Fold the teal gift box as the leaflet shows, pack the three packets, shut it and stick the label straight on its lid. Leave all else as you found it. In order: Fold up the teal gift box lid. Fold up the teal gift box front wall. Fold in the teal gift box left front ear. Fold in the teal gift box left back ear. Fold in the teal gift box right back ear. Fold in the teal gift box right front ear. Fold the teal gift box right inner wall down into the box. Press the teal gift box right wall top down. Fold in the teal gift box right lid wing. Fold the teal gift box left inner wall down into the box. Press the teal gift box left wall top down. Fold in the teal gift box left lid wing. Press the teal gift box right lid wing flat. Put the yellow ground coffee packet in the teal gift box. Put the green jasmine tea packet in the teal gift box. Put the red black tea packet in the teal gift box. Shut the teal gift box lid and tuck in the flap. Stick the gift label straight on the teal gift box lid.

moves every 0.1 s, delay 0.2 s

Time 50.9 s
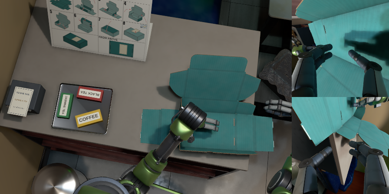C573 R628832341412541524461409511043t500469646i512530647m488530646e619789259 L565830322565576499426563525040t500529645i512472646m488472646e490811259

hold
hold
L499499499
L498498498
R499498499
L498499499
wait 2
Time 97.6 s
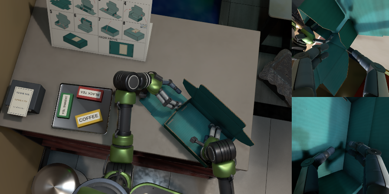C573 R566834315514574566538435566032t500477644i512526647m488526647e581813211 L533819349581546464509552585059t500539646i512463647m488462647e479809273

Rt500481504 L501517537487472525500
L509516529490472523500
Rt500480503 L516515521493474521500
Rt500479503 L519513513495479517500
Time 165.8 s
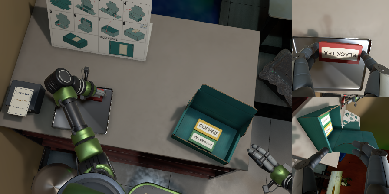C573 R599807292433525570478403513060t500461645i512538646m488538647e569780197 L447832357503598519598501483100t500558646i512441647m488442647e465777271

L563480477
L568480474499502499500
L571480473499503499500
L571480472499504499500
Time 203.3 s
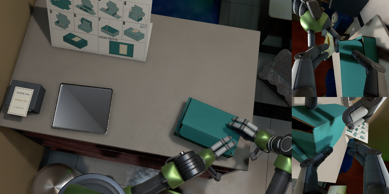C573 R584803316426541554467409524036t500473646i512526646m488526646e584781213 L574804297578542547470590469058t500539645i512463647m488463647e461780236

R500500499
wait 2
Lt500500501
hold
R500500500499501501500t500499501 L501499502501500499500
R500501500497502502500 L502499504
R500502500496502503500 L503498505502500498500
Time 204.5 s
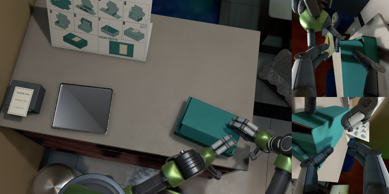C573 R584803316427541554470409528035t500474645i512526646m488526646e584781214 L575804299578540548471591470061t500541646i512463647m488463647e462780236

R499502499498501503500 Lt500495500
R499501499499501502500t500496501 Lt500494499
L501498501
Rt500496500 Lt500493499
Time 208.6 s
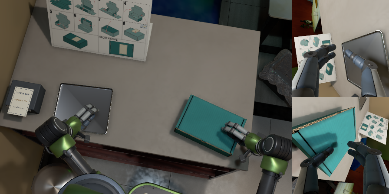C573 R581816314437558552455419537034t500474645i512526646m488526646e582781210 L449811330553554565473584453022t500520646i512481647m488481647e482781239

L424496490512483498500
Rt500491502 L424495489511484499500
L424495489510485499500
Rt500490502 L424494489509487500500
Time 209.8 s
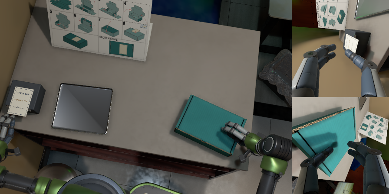C573 R581815314437558552455419537035t500473646i512526646m488526646e582781210 L376806321518524596496597477022t500520646i512481647m488481647e450777251

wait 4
Rt500489502 L502499500
hold
L502499500
hold
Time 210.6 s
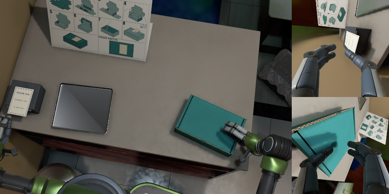C573 R581815314437558552455419537036t500473645i512526646m488526646e582781210 L375806321517524596496597476022t500520646i512481647m488481647e450777251

hold
R499500499 L500509500502500500500
R499497499 L499519501504500499500
R500495499 L500530503507500499500
R500493499 L501535506509500498500
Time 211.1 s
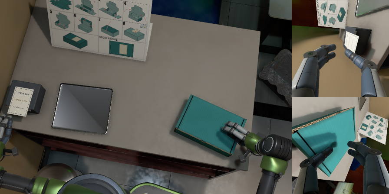C573 R581815314437558552455419537037t500472646i512526646m488526646e582781210 L375808321517523596496597477022t500520646i512481647m488481647e450777251

R501490499t500493501 L503533509509500499500
R501486499t500496500 L503527512508500499500
R504479503500499501500t500503499 L504518515506500499500
R506473507499497502500t500508498 L504511517504500499500
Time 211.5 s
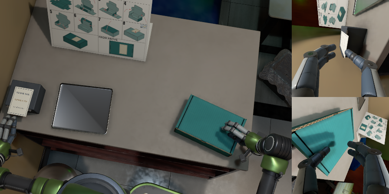C573 R581813314437558552455419537045t500464647i512526646m488526646e582781210 L375819324518513598498599487022t500520646i512481647m488481647e448777252

R508468511499496503500t500508499 L504505515
R508467512499496503500t500506499 L504502513
R509467511500497503500 L503500509
R508466510502498503500 Lt500496500i500505500m500505500
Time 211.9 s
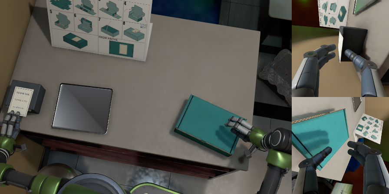C573 R582804316434557549456418536038t500471646i512526646m488526646e584781216 L376823330518508598499600492022t500520646i512481647m488481647e446776254

R508466509505499502500 L501498501t500495500i500506500m500506500
R508468508507500502500 Lt500495500i500506500m500506500
R505477505 Lt500495500i500506500m500506500
R503488503 Lt500495500i500506500m500506500
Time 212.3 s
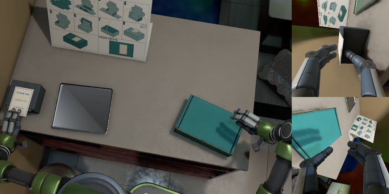C573 R585791321432553550458415532036t500472645i512526646m488526646e587780224 L376823332518508598499600492013t500516646i512486647m488485647e446775254

Lt500495500i500506500m500506500
Lt500495500i500506500m500506500
Lt500495500i500505500m500506500
Lt500497500i500502499m500502499
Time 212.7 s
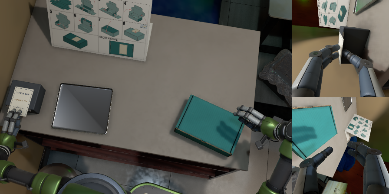C573 R586788322431552551458414530036t500472645i512526646m488526646e588780225 L377823332518508598499600492003t500511646i512491647m488491647e446775254

Lt500497498i500504498m500504498
Lt500493497i500506497m500506497
R502500498 L500499498t500492496i500507497m500507497
hold
hold
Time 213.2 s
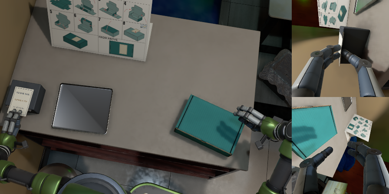C573 R586788322431551551458414530036t500472645i512526646m488526646e588780225 L377823332518508598499600492000t500509646i512494647m488494647e446775254

R501499498
hold
hold
L500496498
L500493498
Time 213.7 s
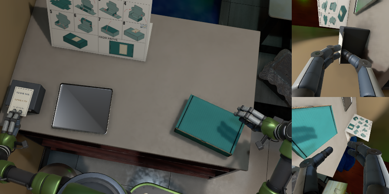C573 R586788322431551551458414530036t500472645i512526646m488526646e588780225 L377823332518508598499600492000t500508645i512494647m488494647e446775254

L500486497
L500479495
L499467493
L500457493
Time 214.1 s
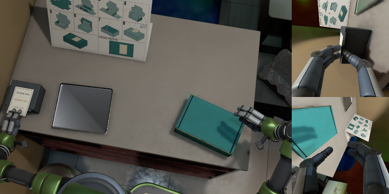C573 R586788322431551551458414530036t500472645i512526646m488526646e588780225 L376821332518509598499600492000t500508645i512494647m488494647e446776254

L503457495
L509465497500500500500
L519477502499500500500
L530485508498500499500
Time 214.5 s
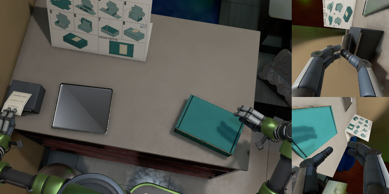C573 R586788322431551551458414530036t500472645i512526646m488526646e588780225 L377807330518509598499600491000t500508645i512494647m488494647e450777253

L544490513496500499500
L555490517494500498500
L563490519493500498500
L566490520492500498500
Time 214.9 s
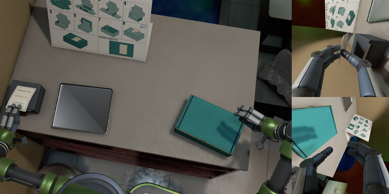C573 R586788322431551551458414530036t500472645i512526646m488526646e588780225 L385803333518512598499599488000t500508645i512494647m488494647e457779252

L567490520491500499500
L567490519491500499500
L567491518490500499500
L567491517490501500500
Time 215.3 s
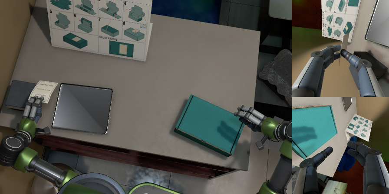C573 R586788322431551551458414530036t500472645i512526646m488526646e588780225 L406800340517521596501598479000t500508645i512494647m488494647e471781248

L568492516489501501500
L568492515490501502500
L569493513490500503500
L569493511491500504500
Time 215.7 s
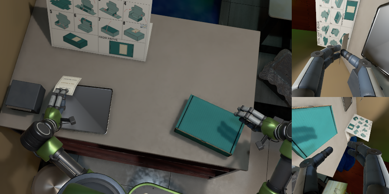C573 R586788322431551551458414530036t500472645i512526646m488526646e588780225 L429797346517533593501594467000t500508645i512494647m488494647e480781242

L569494508492499506500
L569495505493499506500
L570496500497498507500
L570496496500498506500
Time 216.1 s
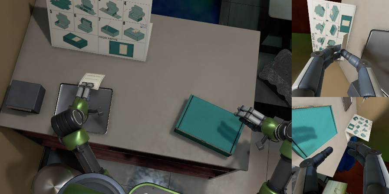C573 R586788322431551551458414530036t500472645i512526646m488526646e588780225 L456796351514545588496589455000t500508645i512494647m488494647e481781234

L570497490504499506500
L569498485506500504500
L568500480509502503500
L567501477510504501500
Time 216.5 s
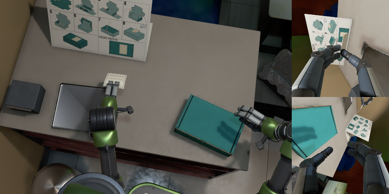C573 R586788322431551551458414530036t500472645i512526646m488526646e588780225 L476795351508547588491588454000t500508645i512494647m488494647e478780228

L566502475511506500500
L564503473512507498500
L563505471511509497500
L563506470511510496500
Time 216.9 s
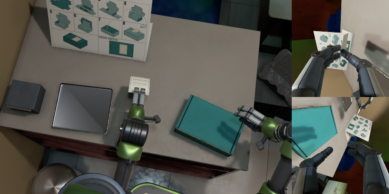C573 R586788321431551551459414530036t500472645i512526646m488526646e588780225 L502795343510536593487593465000t500508645i512494647m488494647e465777219

L562507469510511496500
L562507468509511496500
L561509467508512495500
L561510467508512495500
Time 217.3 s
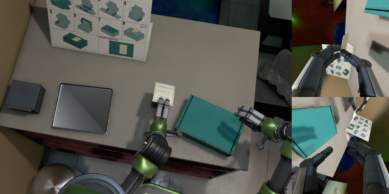C573 R586788321431551551458414530036t500472645i512526646m488526646e588780225 L521796335519525595488597477000t500508645i512494647m488494647e457776221

L560512466507511494500
L559513466505510495500
L559516466504510495500
L556517467503509495500
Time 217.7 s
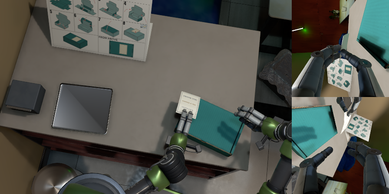C573 R586788321431551551458414530036t500472645i512526646m488526646e588780225 L542800324532514593491599488000t500508645i512494647m488494647e452777230

L546516473
L534512480500504497500
L519507488500503499500
L508503494
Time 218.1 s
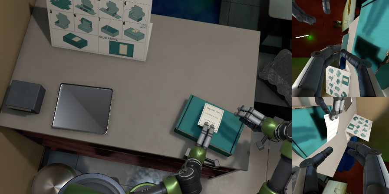C573 R586788322431551551458414530036t500472645i512526646m488526646e588780225 L561805314542508590495600493000t500508645i512494647m488494647e457779238

hold
hold
hold
hold
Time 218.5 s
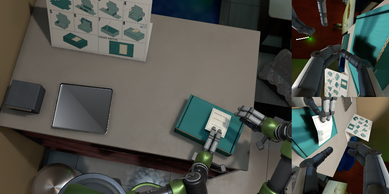C573 R586788321431551551459414530036t500472645i512526646m488526646e588780225 L567807311544508589496600493000t500508645i512494647m488494647e459780240

hold
hold
L499500500
hold
hold
L499500499
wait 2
R498502501 L499503498
R497505503499500500500 L499507498
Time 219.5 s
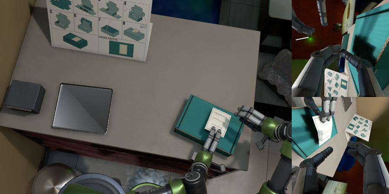C573 R586788321431551551459414530036t500472645i512526646m488526646e588780225 L566807311544508589496600493000t500508645i512494647m488494647e459780240

R495509505498499500500 L499510498
R493512507497498500500 L499511499
R492514508497498500500 L500510500499500500500
R492515509497498500500 L500509500498500500500
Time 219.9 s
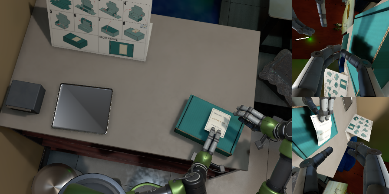C573 R586790322431552551458414531036t500472645i512526646m488526646e588780226 L566809311544508589496600493000t500508645i512494647m488494647e459780240

R492515509497498501500 L500507499495500502500
R492515509496498501500 L500505499491500504500
R492515509496498500500 L500505499487500507500
R492515509497498500500 L500504500484500508500
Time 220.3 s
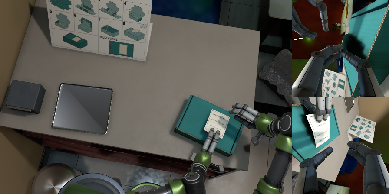C573 R583795326430553547458415533036t500472645i512526646m488526646e588779228 L566813311544510589496599491000t500508645i512494647m488494647e460780240

R491515507 L499504500482500509500
R490515506 L500504499481500509500
R490515505 L500503499482500509500
R489515505 L500503499484500508500
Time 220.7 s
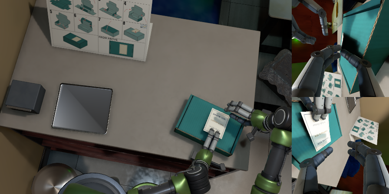C573 R580800329428555543458417535036t500472645i512526646m488526646e588778231 L566815311542529586487596474000t500508645i512494647m488494647e463780240

R489515505 L500501500487500507500
R489516504 L500501500490500505500
R492517503
R494518501
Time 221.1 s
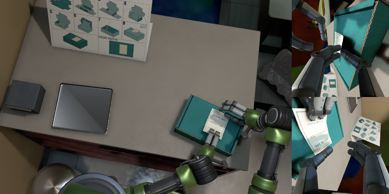C573 R577806331428555543458417535036t500472645i512526646m488526646e587778231 L566817311538551577478586455000t500508645i512494647m488494647e470781242

R496517499
R498515498
R499512498
R500510499
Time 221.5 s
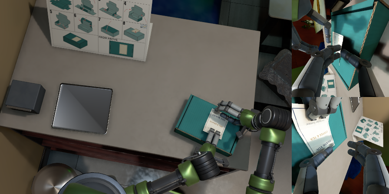C573 R575812332428555543458417535036t500472645i512526646m488526646e587778231 L566817311537554576476584452000t500508645i512494647m488494647e471781242

R500508499
hold
R499498499
R498490498t500495502 Lt500495498i500507497
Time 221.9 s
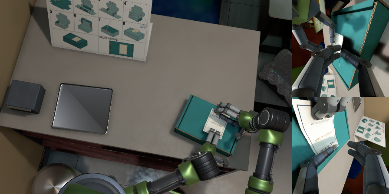C573 R575816331428555543458417535032t500477644i512526646m488526646e587779230 L566817311537554576476584452000t500508645i512494647m488494647e471781242

R495487493t500494502
R493487486t500497501
R490493480t500499500
R490500479t500501499
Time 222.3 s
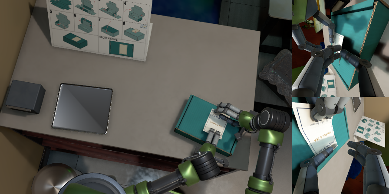C573 R574813330428555543458417535037t500472646i512526646m488526646e586779228 L566817311537554576476584452000t500508645i512494647m488494647e471781242

R492506484
R495509490t500501500 Lt500496498i500505498m500504498
R498510496 L500499500t500499499i500502499m500501499
R499510498 L500498500t500501500i500499500m500499500
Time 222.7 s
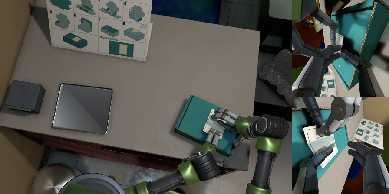C573 R571813324428555543458417535036t500473645i512526646m488526646e585780223 L566817311537554576476584452000t500508645i512494647m488494647e471781242

R499508499 L500497500t500502500i500498500m500497500
R499507499 L500496500t500500499i500499500m500499500
Rt500495501 L500496500t500500499i500497500m500498500
Rt500493501 L500495500t500504499i500492500m500492500
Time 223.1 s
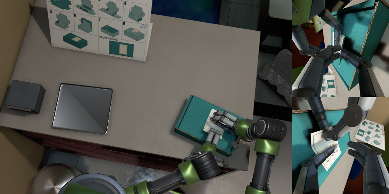C573 R571816324428555543458417535032t500477645i512526646m488526646e585780222 L566817311537554576476584452000t500511646i512494647m488494646e471781242

Rt500491501 L500496500t500505499i500492500
Rt500490502 Lt500504499
Rt500489502 Lt500502499
Rt500488502
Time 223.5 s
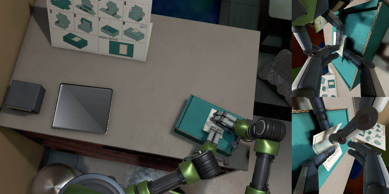C573 R571816324429555543457417535030t500478644i512526646m488526646e585780222 L567816312537554576476584452014t500518646i512487647m488487646e472781242

hold
Rt500487503 Lt500499499
Rt500486503 L499499499t500498499
Rt500485503 L499498498
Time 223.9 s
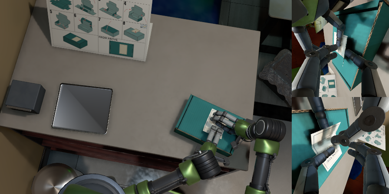C573 R571816324429555543457417535031t500477644i512526646m488526646e584780222 L567815312537554576476584452018t500520645i512485647m488485646e472781243

Rt500484503 L498497497t500497500
L498496497
Rt500483503 Lt500496499
Rt500482503 L498497497t500495499
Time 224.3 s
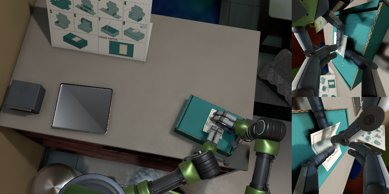C573 R571816324428555543457417535032t500477644i512526646m488526646e585780222 L567815311537554576476584452018t500520646i512485647m488485647e472781242

R499505499 L498497496t500494498
Rt500481503 L498496496
Rt500480503 Lt500493498
L499495496
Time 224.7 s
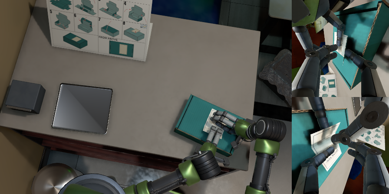C573 R571816324428555543457417535032t500476645i512526646m488526646e585780222 L566815311537554576476584452018t500520646i512485647m488485647e472781242

Rt500479502
Rt500479502 L498495496t500493497
Rt500478502 Lt500492497
L498495496
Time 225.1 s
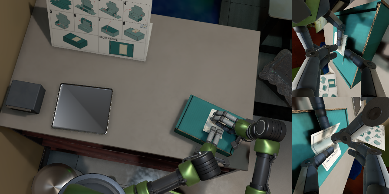C573 R571816324428555543457417535033t500476645i512526646m488526646e585780222 L566814311537554576476584452017t500519647i512485647m488485647e471781242

Rt500477502 L498495496
L498495496t500492496
Rt500476502 L498495496
L498495496t500491496
